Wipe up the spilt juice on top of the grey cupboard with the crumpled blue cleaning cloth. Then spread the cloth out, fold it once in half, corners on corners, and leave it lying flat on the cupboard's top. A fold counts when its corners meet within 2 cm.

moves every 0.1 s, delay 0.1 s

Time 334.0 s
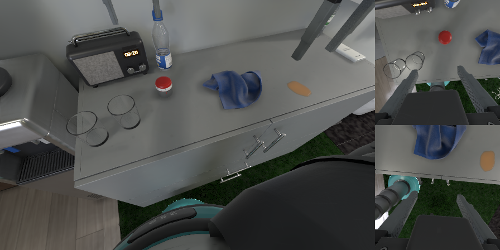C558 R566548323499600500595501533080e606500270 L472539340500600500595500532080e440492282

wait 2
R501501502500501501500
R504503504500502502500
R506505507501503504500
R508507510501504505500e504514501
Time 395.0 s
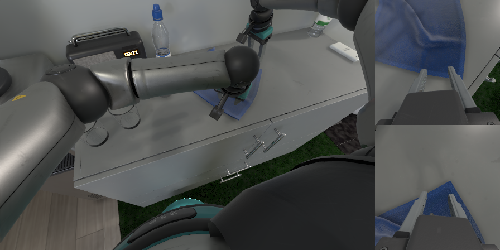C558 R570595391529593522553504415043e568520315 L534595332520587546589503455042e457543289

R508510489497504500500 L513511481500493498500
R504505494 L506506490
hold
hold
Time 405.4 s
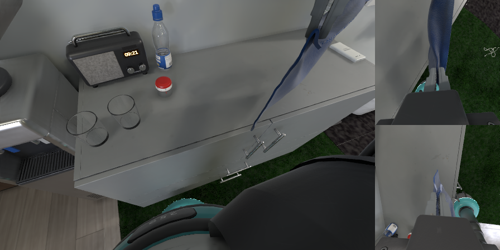C558 R599532353498599511531511405004e599503287 L551531309536592516580479444004e467499286

R484512518497500499500 L484512517500499504500
R477517526495501498500 L478517524499499505500
R475521528495501499500 L475520526499499506500
R474525528497500499500 L475523527499499506500
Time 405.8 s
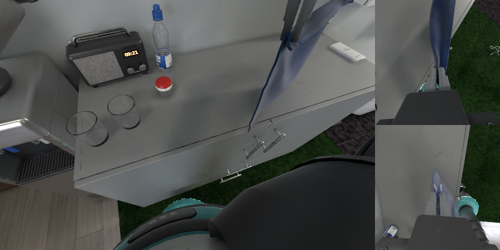C558 R594536359499600506530506405004e593501294 L545536316531594516581482445004e465501287

R474527527498500499500 L475527527499500507500
R475529527 L475529527499500506500
R476532527 L475531527500499505500
R476534526502500500500 L476532526500498505500
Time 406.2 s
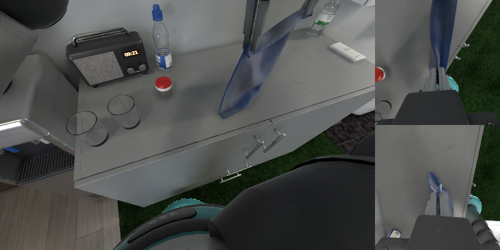C558 R581549373501600501530501405004e581502305 L533549329522597514583489446004e463507289

R476534525 L476533526500498505500
R477534525503500500500 L477533526500499504500
R477535526505500500500 L476534526500499503500e497514502
R478535525506500499500 L477534525e497514502
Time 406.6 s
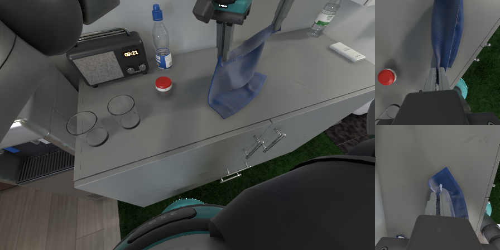C558 R572562383501600504530504405004e569509313 L524562339516598514585494447004e461514291

R478534524506500499500 L478533524501499502500
R478533523508500499500 L478531524502499502500
R479532524510500499500 L479531523503499501500
R480531524511499500500 L479531523504499501500
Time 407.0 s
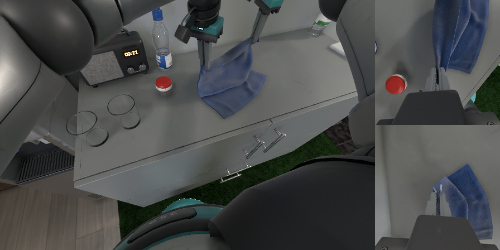C558 R563577393503599514530512405004e560518318 L514577350513598515586496449004e461521291

R478531524511498500500 L478531524504499500500
R479531524512498499500e487515504 L478530524505499500500
R480531524513499499500e487515503 L479530523506499500500
R481528522513499500500 L481527521506499500500
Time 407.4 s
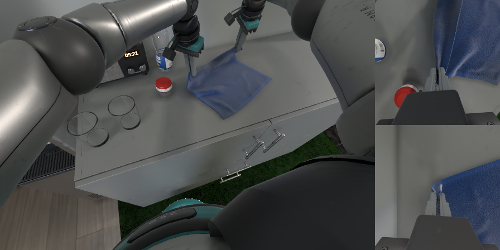C558 R553591404504596529532526409004e555526319 L505591360513597521586499450004e460529291

R483525519512498500500 L483524519506500500500
R486519517511498501500 L485517517506500500500
R487517514510498501500 L486516514505500500500
R488515514510498500500 L488515513505500500500
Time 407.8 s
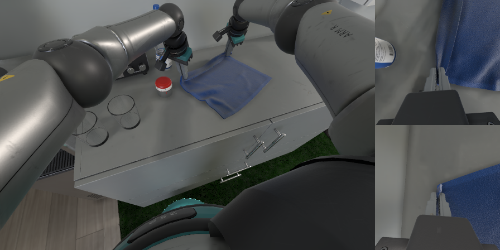C558 R545602413502588547534543417004e550532320 L496602369513594530587504450004e461535290

R490513512510498500500 L491513511505499500500
R494508507 L494507507504499500500
R499504502502500500500
L500501501500500500500
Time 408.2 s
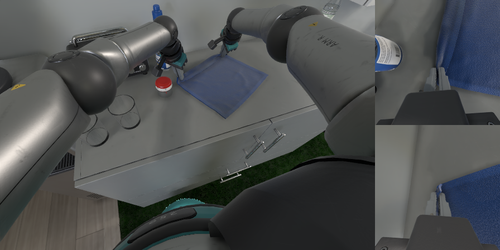C558 R542606417501583556536552422004e548537319 L493606373514592536587506451004e461539290

hold
hold
R505493496495500499500 L504489496497500501500
R509482492491500498500 L510477491494500501500
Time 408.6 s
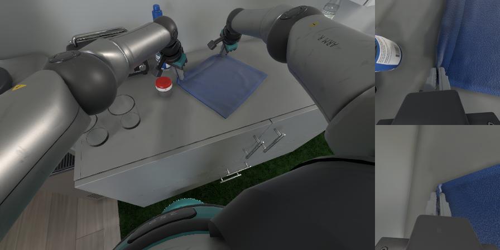C558 R542606417502583556536552422004e549537319 L493606373514593535587506451004e461539290

R514471488489500496500 L515470486493500501500
R517466484488500495500 L518467483493499501500
R519466482487500495500 L520467480493499501500
R521468480487501495500 L523468478493500500500e502478501
